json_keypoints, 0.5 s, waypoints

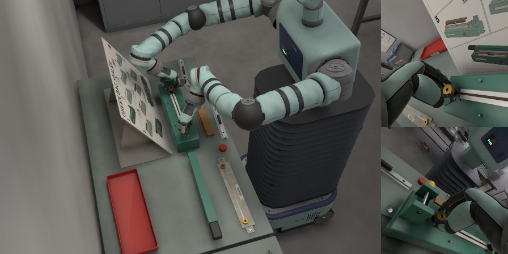R 520 -148 90, 0 0 -100, -96 27 0, 15, tips 13 25 105, 18 54 105, 3 51 105. L 520 76 90, 0 1 -100, -71 -70 0, 15, tips 11 -24 105, 18 -52 106, 3 -51 105. Base. Camera 743 1011 1245, -16 -62 -76, -96 28 -3
{"right": {"points": [519.9, -147.8, 210.1, 536.4, -152.7, 90.0, 502.8, -143.3, 90.1], "thumb": [13.4, 24.9, 104.6], "index": [17.9, 53.9, 104.9], "middle": [3.1, 51.0, 105.3]}, "left": {"points": [520.4, 74.9, 210.0, 507.7, 63.5, 89.9, 532.8, 88.2, 90.1], "thumb": [11.3, -24.1, 104.5], "index": [18.1, -52.4, 106.0], "middle": [3.2, -51.5, 105.1]}, "base": [0.0, 0.0, 0.000]}

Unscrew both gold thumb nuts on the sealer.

{"right": {"points": [518.8, -145.9, 218.2, 526.7, -166.9, 98.2, 509.4, -125.6, 98.2], "thumb": [13.0, 19.7, 104.8], "index": [18.0, 57.7, 104.9], "middle": [3.1, 56.2, 105.4]}, "left": {"points": [519.9, 74.3, 210.0, 497.0, 77.6, 90.1, 542.0, 72.1, 89.9], "thumb": [11.1, -20.1, 104.6], "index": [18.0, -58.6, 106.0], "middle": [3.3, -57.9, 105.3]}, "base": [-0.1, 0.1, 0.000]}
